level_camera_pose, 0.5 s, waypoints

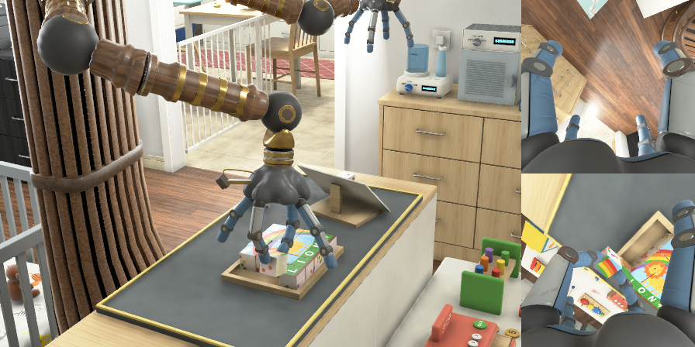R 0 686 1284, -9 97 -21, 57 22 79, 36, tips 0 -28 179, 132 0 168, 0 28 179, -132 0 168. L 384 511 2456, 0 100 0, -39 0 -92, 195, tips 0 110 179, 110 0 179, 0 -110 179, -110 0 179. Base. Camera 801, -1 37 93, 100 4 0
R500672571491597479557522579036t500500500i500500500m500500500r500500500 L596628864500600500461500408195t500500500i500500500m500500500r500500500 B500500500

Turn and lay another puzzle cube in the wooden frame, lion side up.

R497672578515595473473530591021t500503499m500495498r499500499
